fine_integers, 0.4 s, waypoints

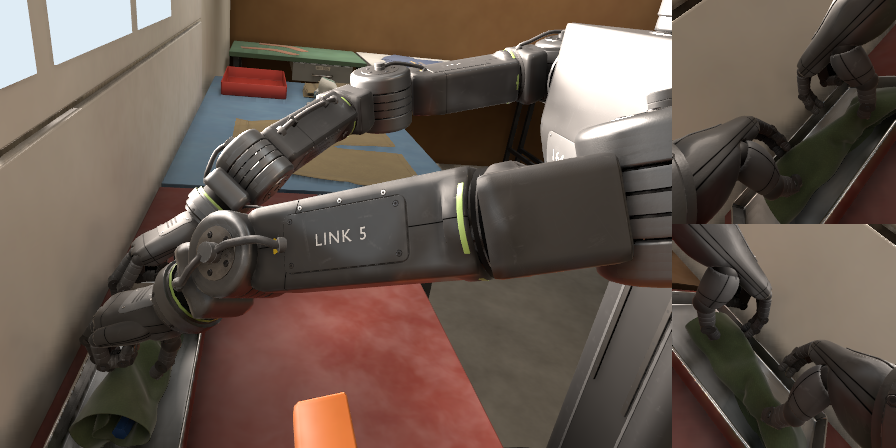R 673 90 61, 11 11 -99, 96 24 13, 49, tips 13 8 105, 20 70 105, 5 70 105, -8 33 55, -18 33 50. L 674 190 62, 10 -12 -99, -96 26 -13, 32, tips 13 -19 104, 19 -64 105, 5 -63 104, -8 -34 52, -18 -33 47. Base. Camera 560 612 425, -15 -89 -42, -99 12 10
67311,9046,6140,19084,24623,2348,4874,1262,841,10469,2007,6991,10512,503,6959,10501,-811,3343,5546,-1805,3318,4957,67402,18952,6183,-18890,24897,-2469,3221,1284,-1856,10368,1941,-6350,10504,544,-6324,10443,-847,-3376,5231,-1798,-3284,4733,0,0,0

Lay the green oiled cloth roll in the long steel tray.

59564,9178,10611,19334,24856,2010,4854,1246,843,10468,2004,6984,10509,500,6963,10497,-823,3383,5467,-1792,3319,4966,59604,19008,10704,-19020,25188,-2127,4810,1280,-871,10399,2033,-6953,10485,545,-6943,10519,-847,-3368,5472,-1789,-3272,4987,-18,-16,2
